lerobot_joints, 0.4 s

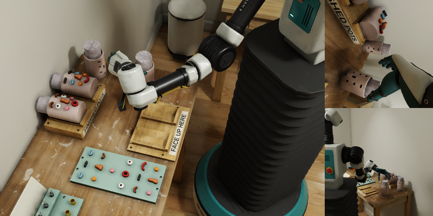R joints 37 -7 56 -64 -107 32, 468 -316 144, -67 -40 -62, 53 -85 -3, 96, tips 15 -8 124, 21 102 125, 4 102 125, -13 103 122, -28 98 105. Torso joints 418. Base. Camera 857 549 1107, -32 -53 -78, -86 51 1
{"j1.pos": 37.1, "j2.pos": -6.6, "j3.pos": 55.6, "j4.pos": -63.8, "j5.pos": -107.3, "j6.pos": 32.0, "grip.pos": 100, "thumb_x.pos": 14.7, "thumb_y.pos": -8.4, "thumb_z.pos": 124.1, "index_x.pos": 21.4, "index_y.pos": 102.5, "index_z.pos": 125.3, "middle_x.pos": 3.6, "middle_y.pos": 101.9, "middle_z.pos": 125.4, "ring_x.pos": -12.8, "ring_y.pos": 102.8, "ring_z.pos": 121.7, "little_x.pos": -27.5, "little_y.pos": 98.2, "little_z.pos": 105.5, "t1.pos": 418.3, "forward.pos": 0.0, "left.pos": 0.0, "turn_left.pos": 0.0}

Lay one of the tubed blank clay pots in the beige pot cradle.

{"j1.pos": 36.9, "j2.pos": -7.0, "j3.pos": 47.8, "j4.pos": -64.9, "j5.pos": -108.7, "j6.pos": 39.4, "grip.pos": 100, "thumb_x.pos": 14.7, "thumb_y.pos": -8.6, "thumb_z.pos": 124.6, "index_x.pos": 21.4, "index_y.pos": 102.5, "index_z.pos": 125.6, "middle_x.pos": 3.6, "middle_y.pos": 102.1, "middle_z.pos": 125.4, "ring_x.pos": -12.8, "ring_y.pos": 102.4, "ring_z.pos": 121.6, "little_x.pos": -27.9, "little_y.pos": 100.9, "little_z.pos": 104.0, "t1.pos": 418.4, "forward.pos": 0.0, "left.pos": 0.0, "turn_left.pos": 0.0}
